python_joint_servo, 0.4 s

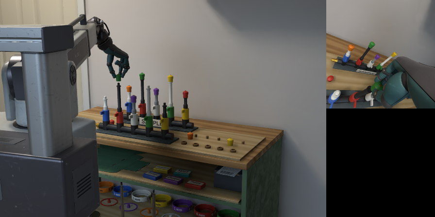R joints -14 99 125 -30 -78 55, 722 89 1110, 0 0 -100, 77 -64 0, 15, tips 16 30 122, 24 58 122, 6 61 123, -8 29 64, -17 31 57. Torso joints 711. Base. Camera -927 -699 1384, 92 33 -23, 33 -94 -1
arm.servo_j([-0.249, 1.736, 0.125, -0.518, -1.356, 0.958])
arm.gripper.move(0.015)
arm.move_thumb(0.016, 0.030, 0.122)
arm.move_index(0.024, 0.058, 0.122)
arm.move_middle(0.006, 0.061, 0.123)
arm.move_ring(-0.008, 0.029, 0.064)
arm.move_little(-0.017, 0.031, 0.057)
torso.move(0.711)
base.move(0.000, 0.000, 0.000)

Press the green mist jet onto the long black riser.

arm.servo_j([-0.251, 1.726, 0.129, -0.520, -1.355, 0.960])
arm.gripper.move(0.000)
arm.move_thumb(0.019, 0.063, 0.106)
arm.move_index(0.021, 0.044, 0.117)
arm.move_middle(0.005, 0.045, 0.115)
arm.move_ring(-0.008, 0.029, 0.062)
arm.move_little(-0.016, 0.030, 0.058)
